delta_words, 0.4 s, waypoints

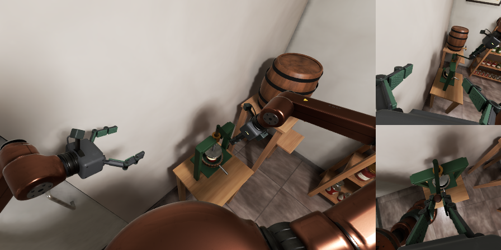R 221 627 438, -22 94 26, 79 2 62, 21. L -209 488 336, 54 47 70, 75 11 -65, 138. Camera 1863, 0 77 64, 100 0 0

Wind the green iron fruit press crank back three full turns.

R right 26 up 1 away 34 cw 1 close 6 L right 0
